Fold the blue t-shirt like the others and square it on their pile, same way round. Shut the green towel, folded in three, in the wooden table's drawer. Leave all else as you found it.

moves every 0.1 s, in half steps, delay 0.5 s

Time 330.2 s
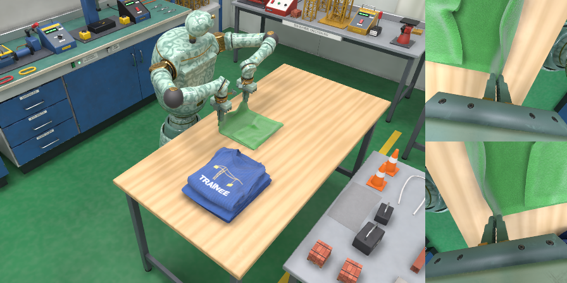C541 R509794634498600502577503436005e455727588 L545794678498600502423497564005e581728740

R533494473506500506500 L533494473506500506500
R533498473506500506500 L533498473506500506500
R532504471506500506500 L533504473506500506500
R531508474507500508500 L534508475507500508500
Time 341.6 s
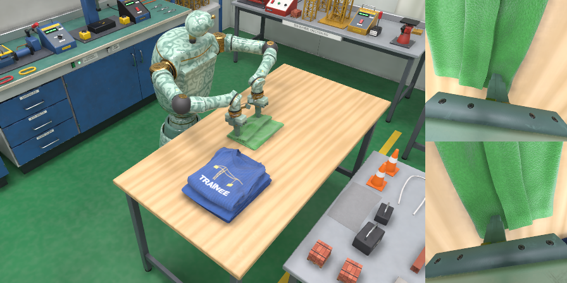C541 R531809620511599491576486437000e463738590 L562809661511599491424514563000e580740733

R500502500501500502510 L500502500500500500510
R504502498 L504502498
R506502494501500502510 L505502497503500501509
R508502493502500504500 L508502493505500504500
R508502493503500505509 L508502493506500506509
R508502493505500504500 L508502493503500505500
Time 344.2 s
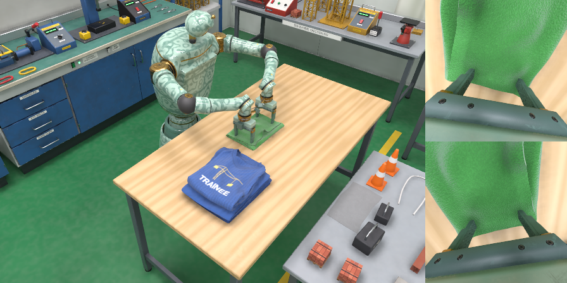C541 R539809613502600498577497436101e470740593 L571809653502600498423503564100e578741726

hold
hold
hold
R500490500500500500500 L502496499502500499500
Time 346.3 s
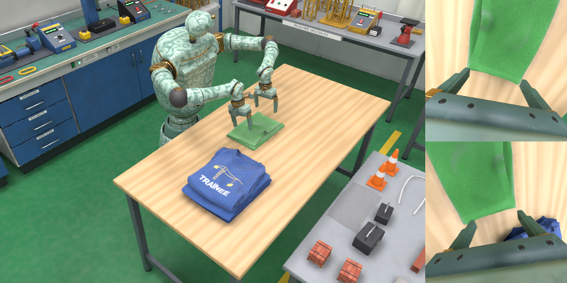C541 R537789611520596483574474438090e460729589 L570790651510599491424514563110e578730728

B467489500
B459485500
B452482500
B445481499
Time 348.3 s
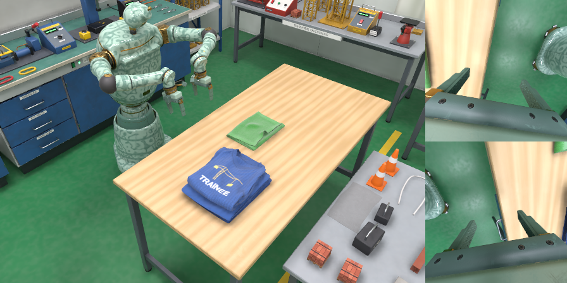C541 R447789642520596483574474438090e371729621 L480789683511599491424514564110e489730758

hold
hold
hold
R495506498498500496500
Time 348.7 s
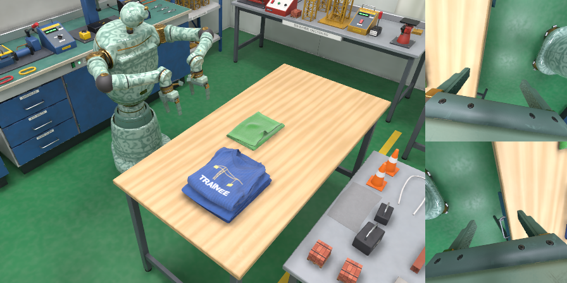C541 R446790642520597483574474438090e369729621 L480790683510599491424513564110e487730759

R485514494494500494495
R475526488492500489500
R466536484488500486495
R458546477483500482500
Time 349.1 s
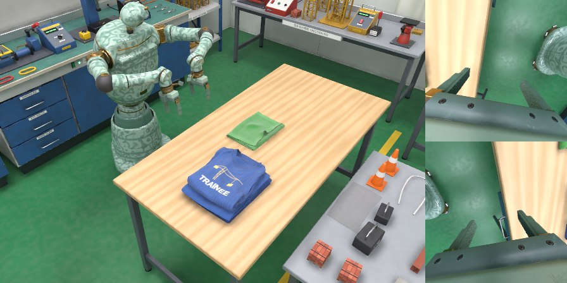C541 R446790642520596483574473438090e369729621 L480790683510599491424514564110e487730759

R453552473481500478495
R455552472481500478500
R456550469481500478495
R459546466481500478500
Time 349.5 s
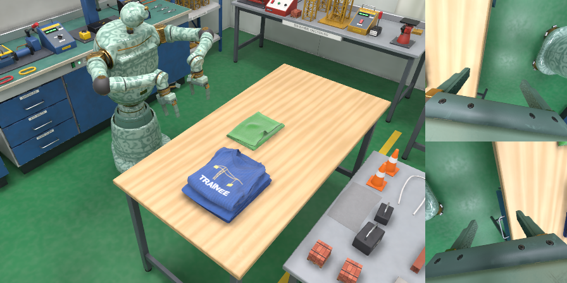C541 R441795640527594477572465440080e363732619 L480790683510599491424514564110e487730759

R461544462481500478495
R465542460480498476500
R465542460480498476495
R465540457479500477500
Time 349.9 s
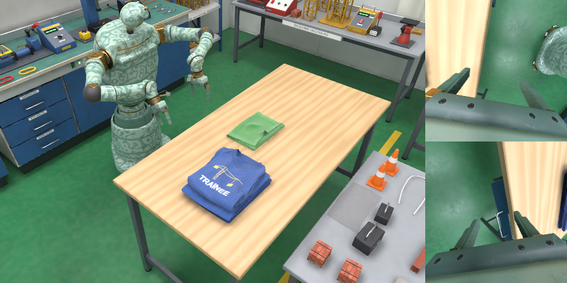C541 R431807633543583464563444447070e350742615 L480790683510599491424514564110e487730759

R465538456479500477495
R465534456480500476500
R465532457481500478496
R469528460482500480500e471516509
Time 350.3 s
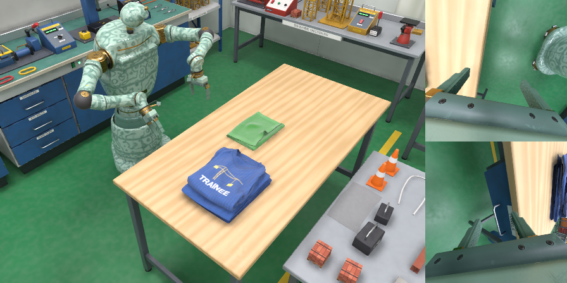C541 R423816625556569454553428456060e336751615 L479790683510599491424514564110e487730759

R475522466484498484500
R482516476489498488500
R488510486493500490500
R494504494
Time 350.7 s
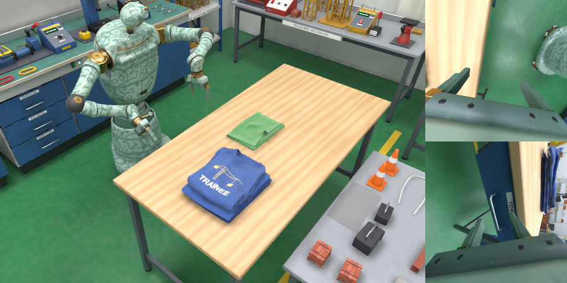C541 R416824616565552445540415466051e325757618 L479790683510599491424514564110e487730759

hold
R500498500
hold
R500498500500500500497
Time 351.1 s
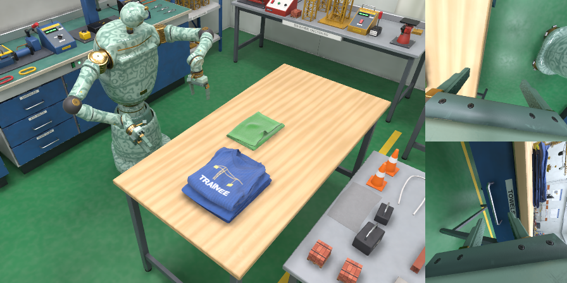C541 R412828611570543442533410472051e321760619 L479790683510599491424514564110e487729759

R504502495
R511508492500500500497
R519514485
R525520479500500500496
R529522478
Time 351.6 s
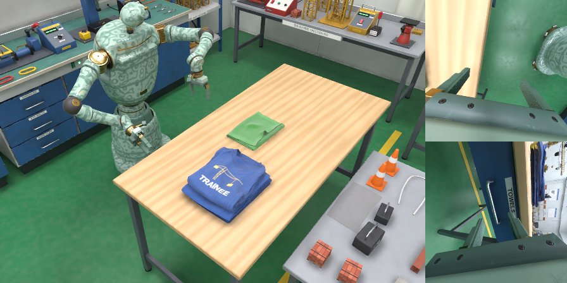C541 R412828611570542442532409473048e321760619 L479790683510599491424514564110e487729759

R527520479
R522516481
R514510488
R506504494
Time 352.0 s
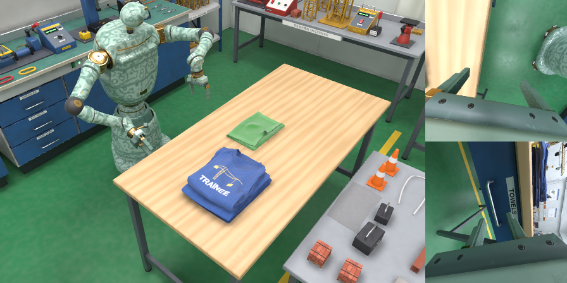C541 R416831608570542442532409473041e325762619 L479790683510599491424514564110e487729759

hold
hold
hold
R504500498
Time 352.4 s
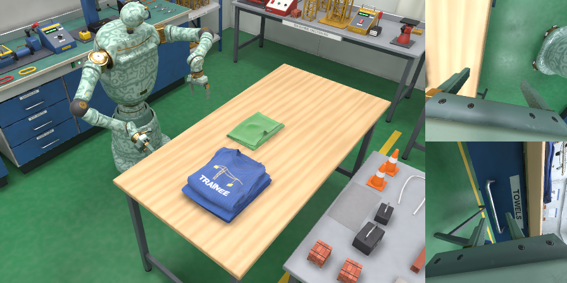C541 R421835604570542442532409473041e330764619 L479790683510599491424514564110e487729759

R507504496500500500497e514498497
R514506492
R519508490
R522510486
R522512486500500500497
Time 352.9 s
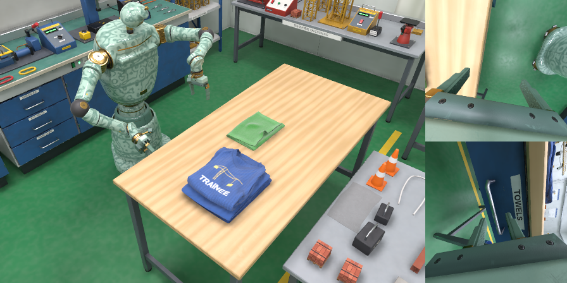C541 R422835603570542442532409473041e330764619 L479790683510599491424514564110e487729759

R522510486
R521510489
R515506490
R509504495
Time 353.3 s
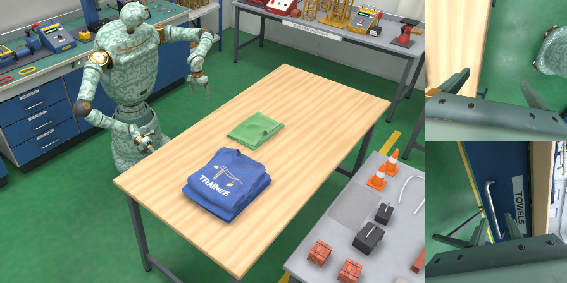C541 R425837601570542442532409473038e335765619 L480790683510599491424514564110e487730759

R504502498
hold
hold
R500500500500500500465
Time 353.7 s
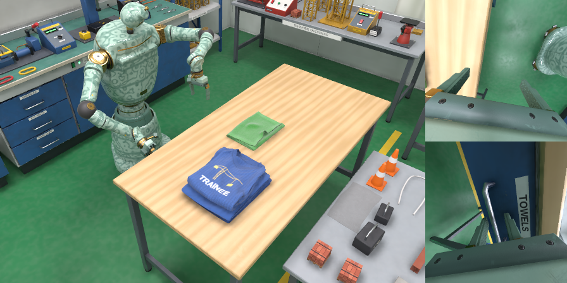C541 R430839598570542442532409473035e339767619 L480790683510599491424514564110e487730759

hold
hold
hold
hold
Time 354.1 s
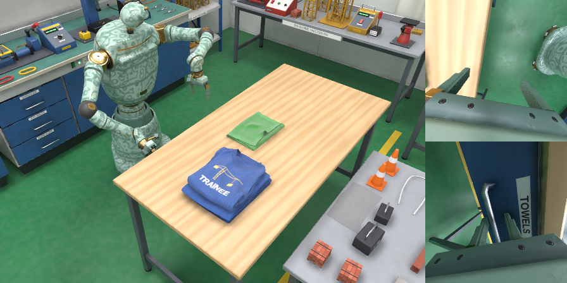C541 R430840598570542442532409473035e339767619 L479790683510599491424514564110e487730759

hold
R502492499
R496492502
R492492507
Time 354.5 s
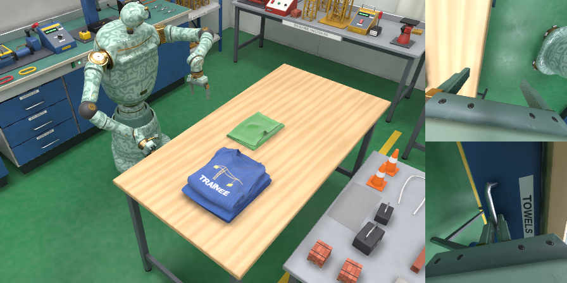C541 R430841598570543442532410472010e339767620 L479790683510599491424514564110e487730759

R487492509
R482492517
R474492523
R469492526
R467492527
R464492531
R461492533
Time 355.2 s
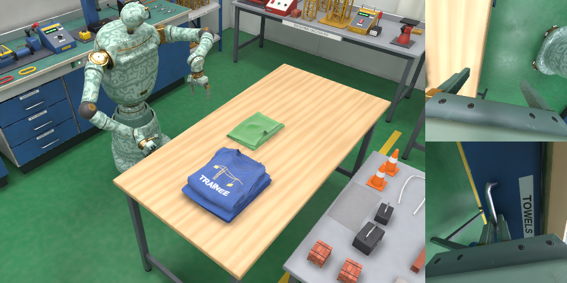C541 R429841599570543442532409472010e338767620 L480790683510599491424513564110e487730759

R459492534
R461494533
R461494533
R459494534
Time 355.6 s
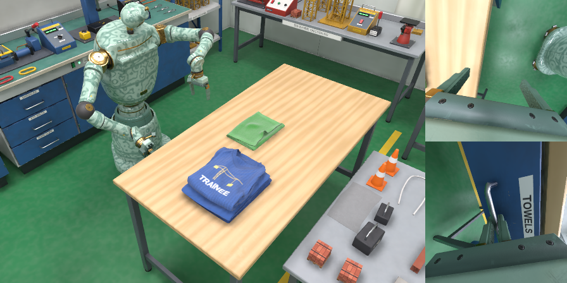C541 R423841603570542442532409472010e334768620 L480790683510599491424513564110e487730759

R459494534
R459494534
R459494534
R459494534
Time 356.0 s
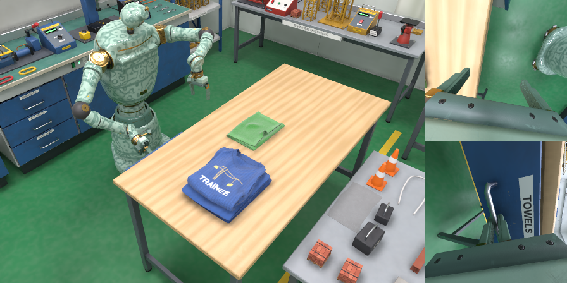C541 R417840608570542442532409472010e328768621 L480790683510599491424513564110e487730759

R460494531
R460494531
R462496530
R463496529
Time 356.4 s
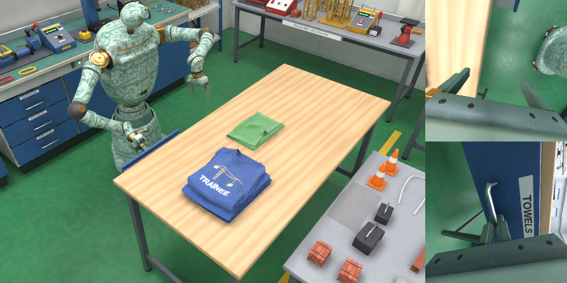C541 R410840615570542442532409472010e323769622 L480790683510599491424513564110e487730759

R466496525
R469496523
R476496518
hold
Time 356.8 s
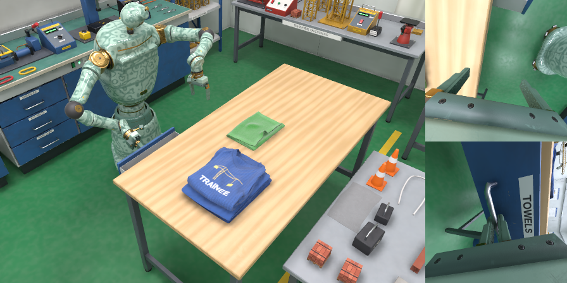C541 R404840620570542442532409472010e319769623 L480790683510599491424513564110e487730759

hold
hold
R488496507
R485496510
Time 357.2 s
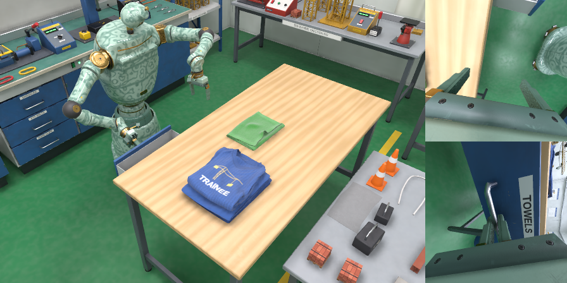C541 R399840624570542442531409472010e316769624 L480790683510599491424513564110e487730759

R482496512
R481496515
R481496515
R481496515
R480496513
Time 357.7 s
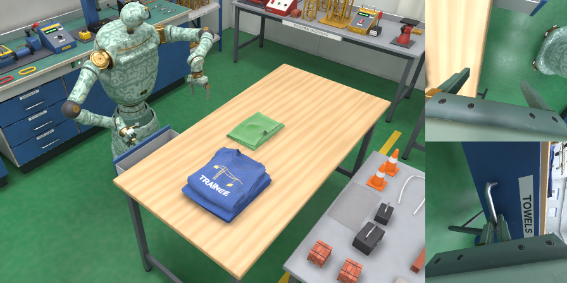C541 R398840624570542442531409472010e316769624 L480790683510599491424513564110e487730759

R482496512
R482496512
R481496515
R481496515
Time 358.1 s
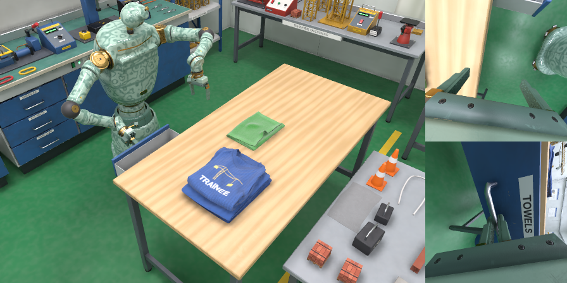C541 R397840626570542442531409472010e314769624 L480790683510599491424513564110e487730759

R481496515
R481496515
R481496515499498503500
R481496515
